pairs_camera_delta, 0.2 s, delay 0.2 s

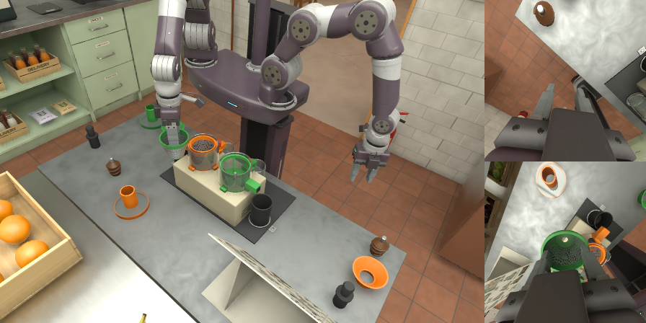R -210 -79 951, -5 72 69, -12 -69 71, 59. L 387 50 1005, -4 73 68, -99 -12 7, 42. Base. Camera 903, 4 -73 -68

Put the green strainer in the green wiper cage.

R: position x=+102 y=+9 z=-3 rotation rx=-0.3 ry=-0.8 rz=-1.3 grip=+6 | L: position x=+0 y=+0 z=+0 | base forward=+0 left=+0 turn_left=+0.0
